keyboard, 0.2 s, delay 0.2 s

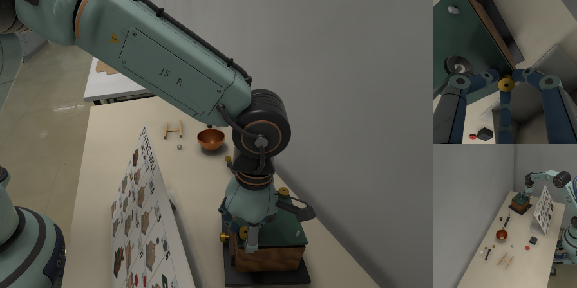R 58 400 261, 0 100 0, -87 0 -50, 26, tips 0 -19 146, 18 11 147, -20 12 146. Base. Camera 1303, 0 57 82, 100 1 0

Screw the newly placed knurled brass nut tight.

> a1 q24 z4 middle 1 -1 0
